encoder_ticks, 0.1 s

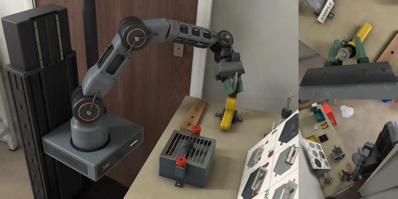R joints -50 28 79 -46 75 98, 497 313 125, 57 -41 -72, -58 -81 0, 29. Torso joints 297. Base. Camera 859 -764 740, -48 71 -52, 82 57 2
1483,2363,2945,1524,2901,3166,29,297,0,0,2048

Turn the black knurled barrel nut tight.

1483,2399,2886,1541,2972,3211,0,297,0,0,2048
